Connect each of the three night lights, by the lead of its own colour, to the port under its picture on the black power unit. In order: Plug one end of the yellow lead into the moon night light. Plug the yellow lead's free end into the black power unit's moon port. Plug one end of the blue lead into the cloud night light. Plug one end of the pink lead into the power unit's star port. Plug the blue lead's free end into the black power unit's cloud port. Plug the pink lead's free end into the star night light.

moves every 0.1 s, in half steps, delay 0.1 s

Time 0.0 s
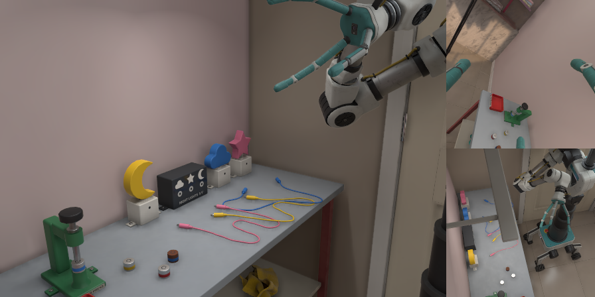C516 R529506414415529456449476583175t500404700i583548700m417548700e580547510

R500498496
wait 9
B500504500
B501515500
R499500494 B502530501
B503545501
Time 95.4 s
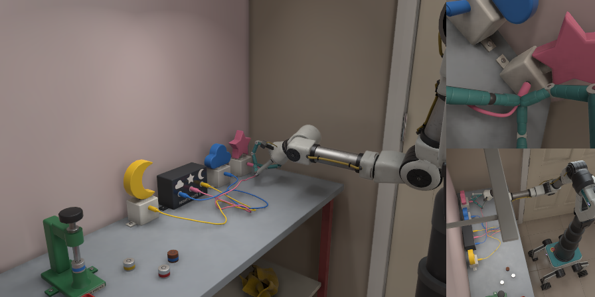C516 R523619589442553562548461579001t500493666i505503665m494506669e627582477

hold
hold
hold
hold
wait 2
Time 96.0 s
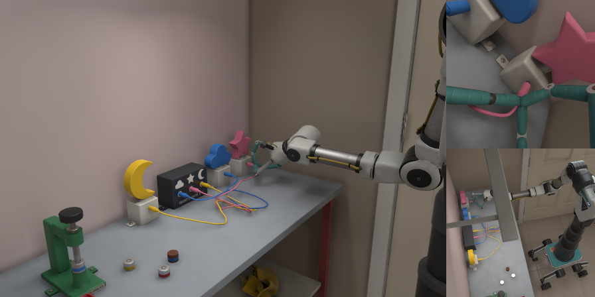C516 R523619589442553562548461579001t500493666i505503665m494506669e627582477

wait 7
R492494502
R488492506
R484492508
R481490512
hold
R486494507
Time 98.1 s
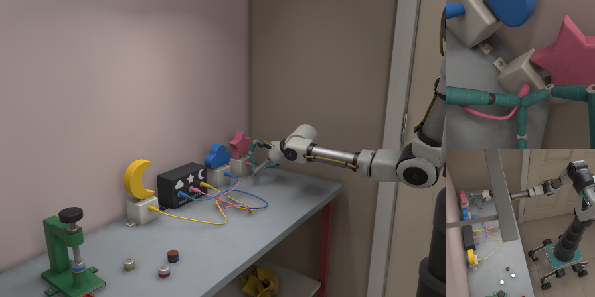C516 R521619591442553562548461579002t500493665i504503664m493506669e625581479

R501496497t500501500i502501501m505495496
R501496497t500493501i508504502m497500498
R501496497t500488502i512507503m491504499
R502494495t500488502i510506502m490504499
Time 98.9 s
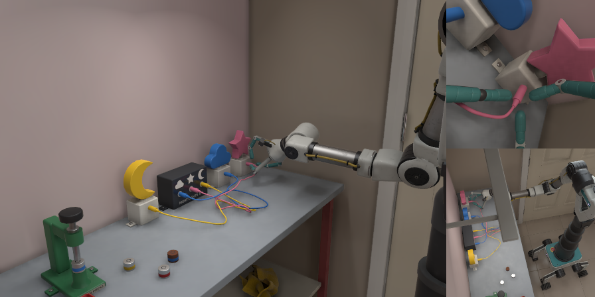C516 R522615590442553562548461579028t500480668i517510667m482510667e627581478

R495426437499498498500
R488426416497494495500t500497500i503501500m498502500e523504488
R482432399495492491500t500492500i507504500m493504500e522504491
R480440391495490489500t500487509i512507509m489507509
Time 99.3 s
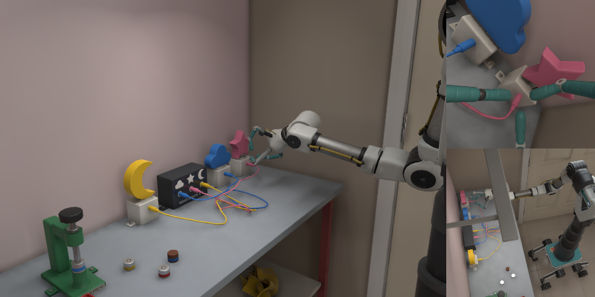C516 R520604578442555560545461580035t500476668i520512668m479512667e630582476

R478444388492488488500t500485524i514508524m486508524
R478446388492486488500t500491527i508504527m493504527
R478446388492486488500t500497517
R479446389494486488500t500497507i502501508m498501508e494500501
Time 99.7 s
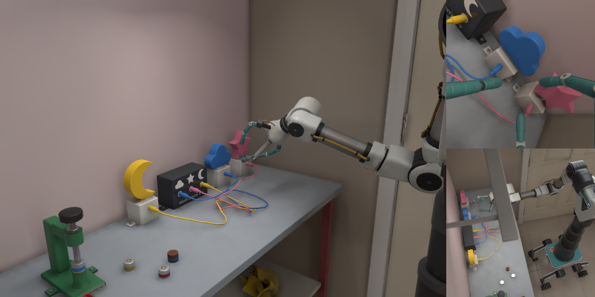C516 R517595559442561554537462584065t500461697i534519696m467519696e630583474

R480450396495488489500e488498504
R481454406495490491500
R485464427495492494500
R491472446495494496500
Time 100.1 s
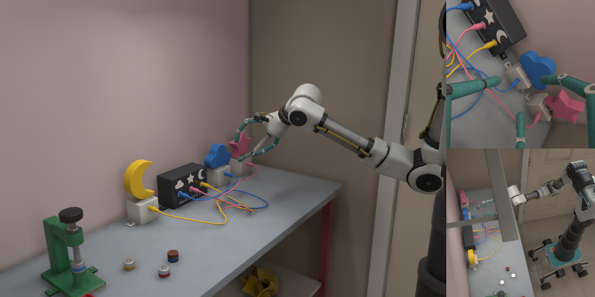C516 R514588543442566548530462587072t500458699i537521699m463521699e628583473

R495484469
hold
hold
R500498496
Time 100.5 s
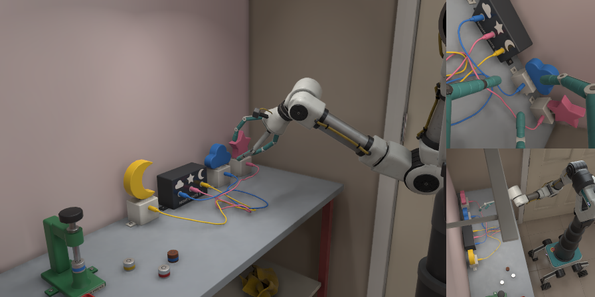C516 R513587540442567547528463588072t500458699i537521699m463521699e627583473

hold
hold
hold
hold
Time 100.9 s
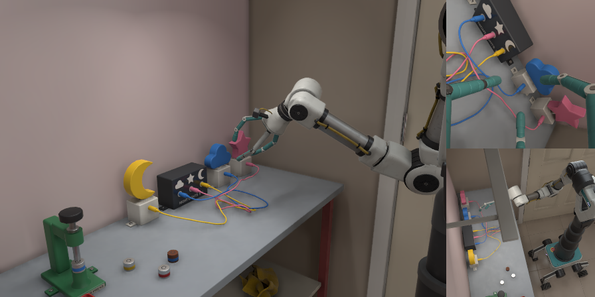C516 R513587540442567546528463589072t500458699i537521699m463521699e627583473

hold
hold
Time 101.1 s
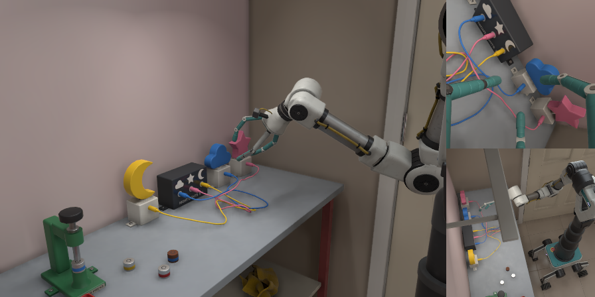C516 R513587540442567546528463589072t500458699i537521699m463521699e627583473

hold
hold
hold
hold
hold
R501496497
done
